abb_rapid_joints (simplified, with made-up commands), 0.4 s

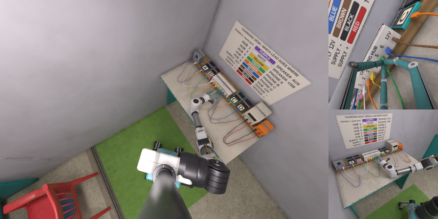R joints 22 8 -30 57 -67 -63 -77, 728 -328 60, 70 -68 -20, -14 14 -98, 0, tips 0 -2 199, 5 4 198, -5 5 198. Torso joints 488. Base. Camera 26 13 1142, 35 9 -93, 24 -97 0
MoveAbsJ [22.2,7.9,-29.9,56.6,-67.0,-62.8,-77.1], v10, fine, tool0;
g_MoveTo 0.0;
Set_thumb [0.0,-1.9,198.6];
Set_index [5.2,4.0,198.4];
Set_middle [-4.8,4.8,198.4];
Set_torso [488.0];
Set_base [0.0,0.0,0.0];

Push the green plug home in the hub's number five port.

MoveAbsJ [21.8,8.1,-29.9,57.2,-67.2,-62.9,-77.1], v10, fine, tool0;
Set_thumb [0.0,-9.0,197.6];
Set_index [7.2,4.0,196.9];
Set_middle [-6.8,4.3,196.9];
Set_base [-0.1,0.0,0.0];
